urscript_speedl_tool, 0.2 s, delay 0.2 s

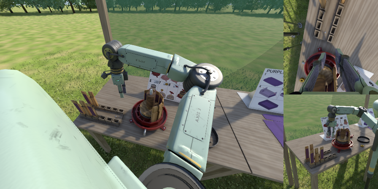R -119 390 417, 1 100 0, -7 0 100, 28. Base. Camera 1351, 0 69 72, 100 0 0

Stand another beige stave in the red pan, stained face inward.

speedl(in_tool([0.221, -0.071, -0.044, 0.00, -0.02, 0.49]), a=5)
rq_move(195)
set_base([0.000, 0.000, 0.00])
